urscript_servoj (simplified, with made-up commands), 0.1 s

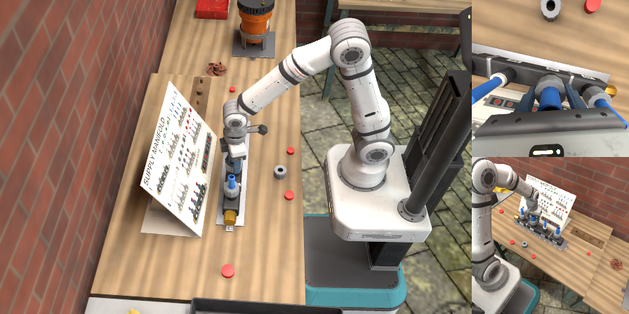R joints -2 17 121 0 42 167, 492 19 102, 1 0 -100, -26 97 0, 58. Torso joints 429. Base. Camera 476 941 1276, 1 -63 -78, -100 -2 1
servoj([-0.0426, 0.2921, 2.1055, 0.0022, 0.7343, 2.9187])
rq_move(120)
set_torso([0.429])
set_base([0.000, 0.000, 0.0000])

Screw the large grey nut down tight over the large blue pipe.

rq_move(85)
